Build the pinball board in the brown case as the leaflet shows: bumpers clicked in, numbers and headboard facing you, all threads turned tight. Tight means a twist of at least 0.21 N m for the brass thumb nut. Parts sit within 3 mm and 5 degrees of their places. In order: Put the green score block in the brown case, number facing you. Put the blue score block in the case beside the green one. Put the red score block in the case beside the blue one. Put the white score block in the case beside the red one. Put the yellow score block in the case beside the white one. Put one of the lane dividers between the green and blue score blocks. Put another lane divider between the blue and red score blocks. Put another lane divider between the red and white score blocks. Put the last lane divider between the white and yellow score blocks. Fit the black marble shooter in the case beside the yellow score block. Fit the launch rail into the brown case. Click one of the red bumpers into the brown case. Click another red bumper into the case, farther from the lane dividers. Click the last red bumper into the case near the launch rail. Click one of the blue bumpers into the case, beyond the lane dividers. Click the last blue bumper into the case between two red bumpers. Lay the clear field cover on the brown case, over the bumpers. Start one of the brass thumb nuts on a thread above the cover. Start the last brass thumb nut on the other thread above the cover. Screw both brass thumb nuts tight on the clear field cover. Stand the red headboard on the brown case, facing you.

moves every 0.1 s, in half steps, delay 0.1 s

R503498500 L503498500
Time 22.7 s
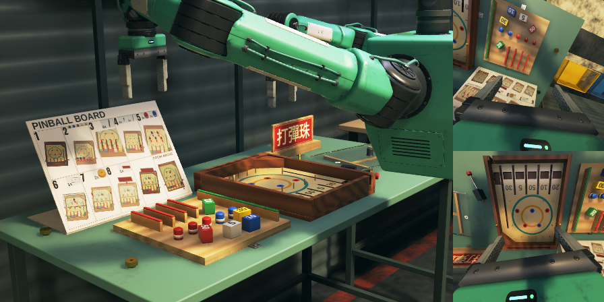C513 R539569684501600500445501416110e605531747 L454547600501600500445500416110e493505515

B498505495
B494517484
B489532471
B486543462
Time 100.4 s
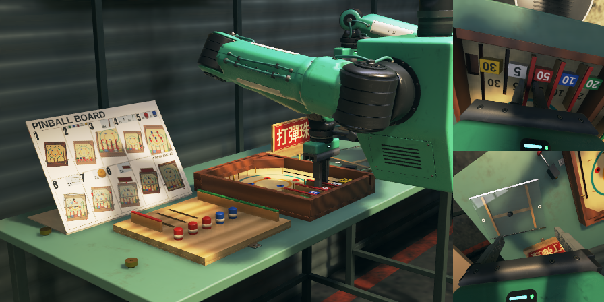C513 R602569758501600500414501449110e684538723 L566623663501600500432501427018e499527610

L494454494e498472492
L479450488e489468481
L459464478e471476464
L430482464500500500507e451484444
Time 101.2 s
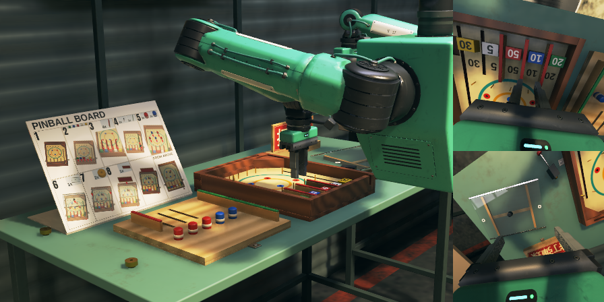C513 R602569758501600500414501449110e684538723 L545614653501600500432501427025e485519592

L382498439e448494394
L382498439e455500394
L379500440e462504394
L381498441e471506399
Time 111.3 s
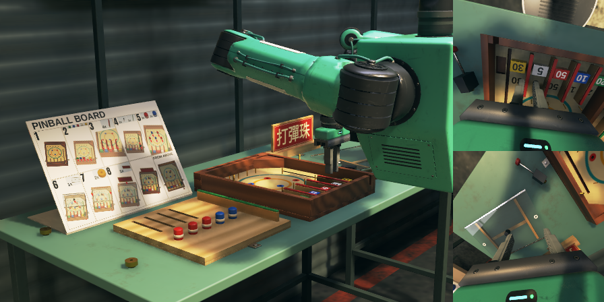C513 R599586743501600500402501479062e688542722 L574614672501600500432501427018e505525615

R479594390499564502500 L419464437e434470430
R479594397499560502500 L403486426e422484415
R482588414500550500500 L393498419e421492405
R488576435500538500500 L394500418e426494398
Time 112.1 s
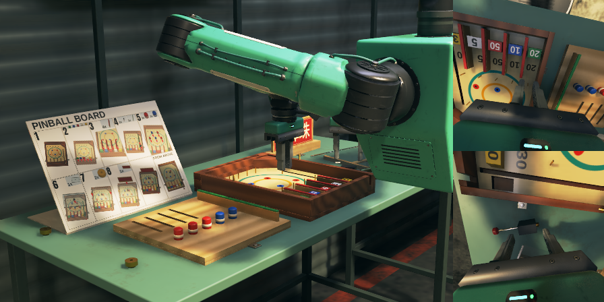C513 R593618711501600500410501543062e684551723 L535605644501600500432501427018e477516577

L391500418e463508375
L393498420e471510373
L393498420e482512375
L394500418e491514376
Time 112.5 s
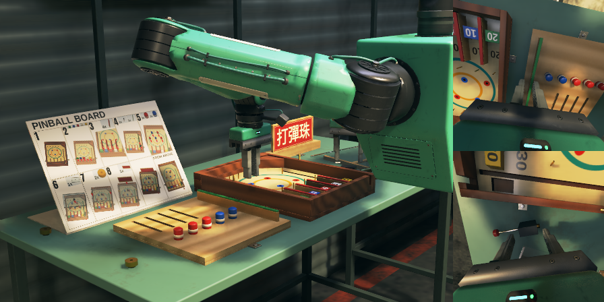C513 R593618710501600500410501544062e684551723 L512606627501600500432501427018e469517550

L394500418e499514382
L393498420
L391498421
L390500420
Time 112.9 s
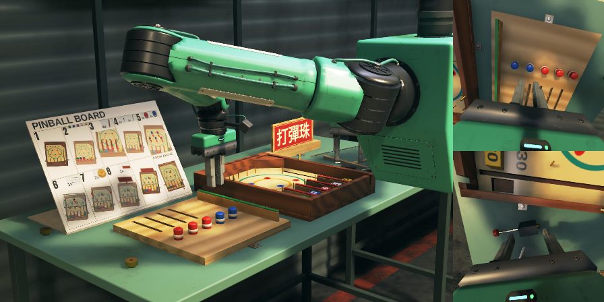C513 R593618710501600500410501544062e684551723 L489606610501600500432501427018e468521523

L393500420e518520414
L398500423e520516427
L413498436e517512444
L430500447e514510461
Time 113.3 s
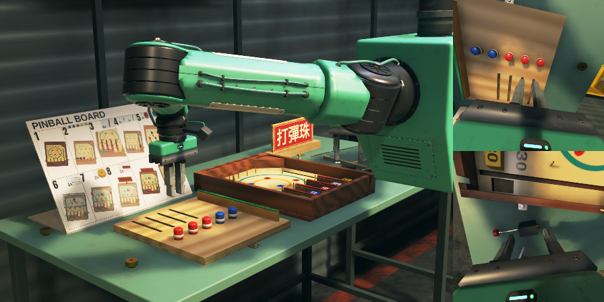C513 R593618710501600500410501544062e684551723 L466606594501600500432501427018e472525503

L454498467e507506483
L477496485
L494498494
hold
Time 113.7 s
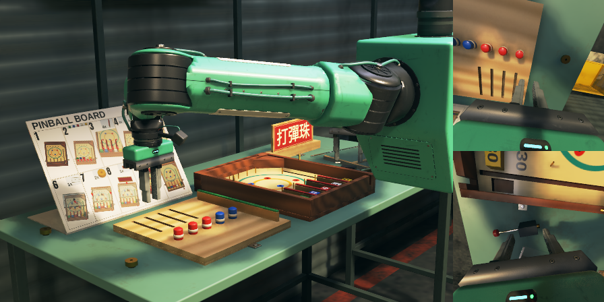C513 R593618710501600500410501544062e684551723 L456606586501600500432500427018e474527497

hold
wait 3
R502498501 L502498501
L503498502
hold
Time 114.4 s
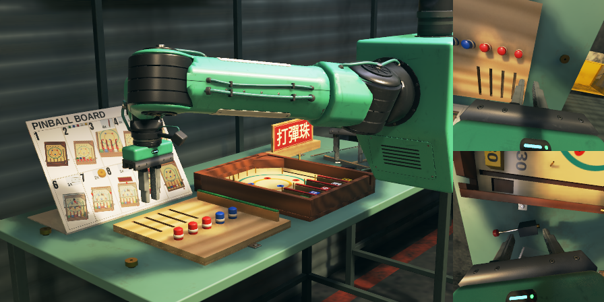C513 R593618710501600500410501544062e684551723 L455606586500600500432500427018e474527497

hold
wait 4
R502506497
R502514494
R502526494
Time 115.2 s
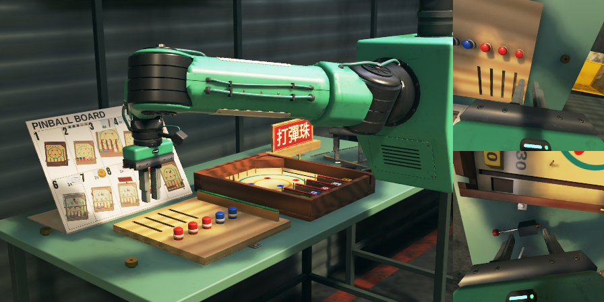C513 R593619710501600500410501544062e684551723 L456606586500600500432500427018e474527497

R501532498
R501526498
R501516498
hold
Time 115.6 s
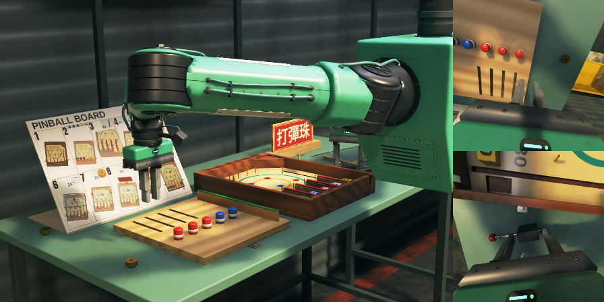C513 R593625710501600500410501544062e683553723 L456606586500600500432500427018e474527497

L501498498
R501498498500500500460
R501498498500500500460
R501498498500500500460
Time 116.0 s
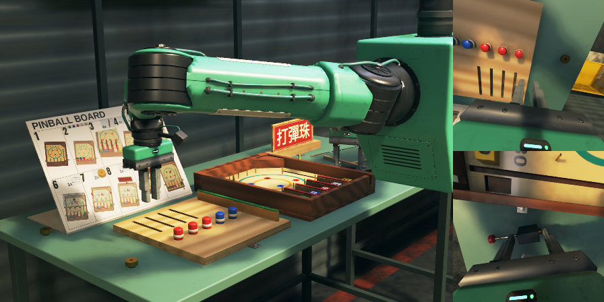C513 R593626710501600500410501544059e683553723 L456606586500600500432500427018e474527497

R503498499500500500490
R503498499500500500490
R501498498500500500490
hold
R500498500
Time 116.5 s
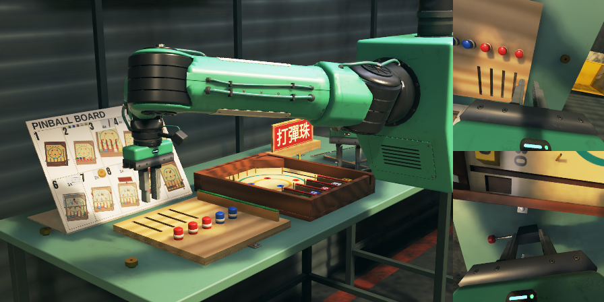C513 R593626710501600499410501544044e683553723 L456606586500600500432500427018e474527497

hold
hold
hold
R501490498
R502478497
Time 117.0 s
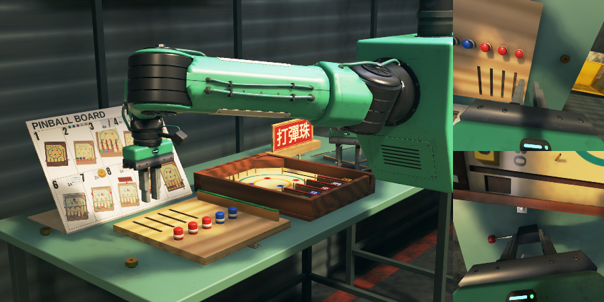C513 R593625710501600499410501544044e683553723 L455606586500600500432500427018e474527497

R502456497500502500500
R501436491500504500500e503478502
R498420470500508500500e492476504
R495416446500516500500e483476508
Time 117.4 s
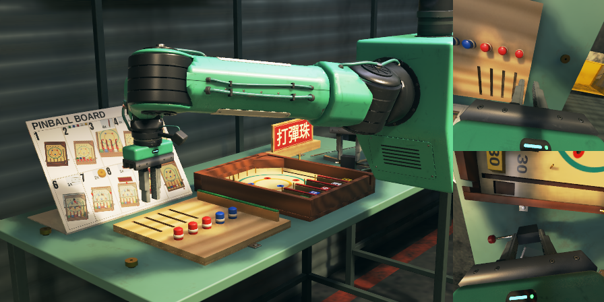C513 R593615709501600500411501546044e684550723 L456606586500600500432500427018e474527497

R490436417500524500500
R488466399500530500500
R488498401500528500500
R491520422498524499500
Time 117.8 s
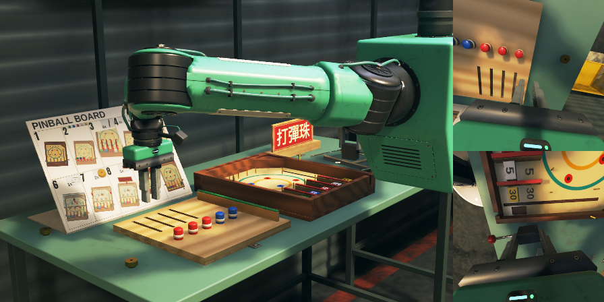C513 R590604691501600500421500561044e678548725 L455606586500600500432500427018e474527497

R498524453498514499500
R500516478499506502500
R500508493
hold
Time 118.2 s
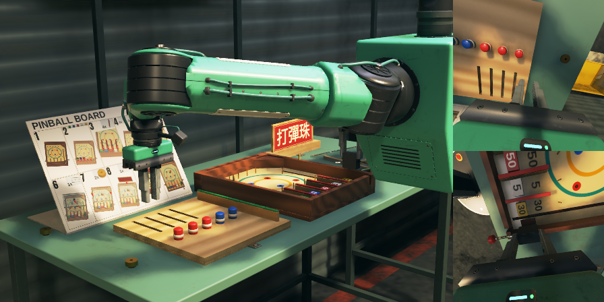C513 R589609683501600499427501568044e671551727 L455606586500600500432500427018e474527497

hold
hold
R503498499
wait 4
R501502498
R501514498
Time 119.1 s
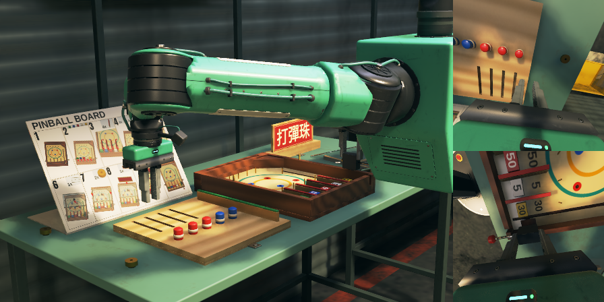C513 R589609683500600499426501568044e671551727 L455606586500600500432500427018e474527497

R501528498
R503532499
R503530499
R503526499
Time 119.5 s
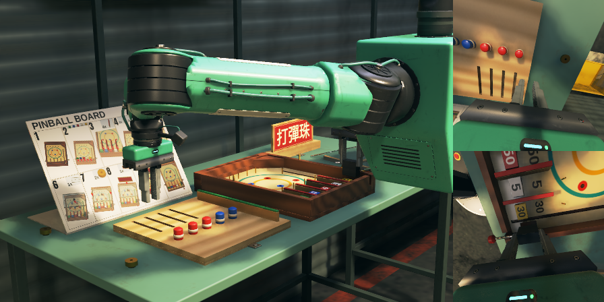C513 R589615682501600499426501568044e671553727 L455606586500600500432500427018e474527497

R501524498
R501522498
R502522501
R503518499
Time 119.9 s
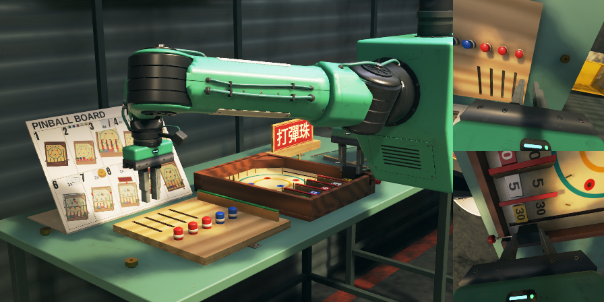C513 R589620682501600499426501568044e670556726 L455606586500600500432500427018e474527497

R503512499
R502506501501500498500
hold
hold
